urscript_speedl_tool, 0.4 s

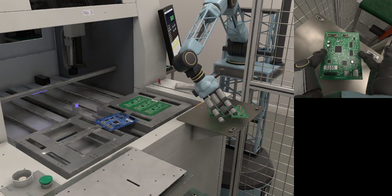R 346 517 1227, 67 74 -5, -7 -1 -100, 98, tips 0 -62 176, 30 121 160, 0 59 179, -30 122 159. Camera 1472, 0 36 93, 100 0 0

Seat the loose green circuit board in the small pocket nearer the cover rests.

speedl(in_tool([-0.021, 0.008, -0.017, -0.07, 0.02, 0.07]), a=5)
rq_move(116)
set_thumb([0.000, 0.000, 0.000])
set_index([0.000, 0.000, 0.000])
set_middle([0.000, 0.000, 0.000])
set_ring([0.000, 0.000, 0.000])
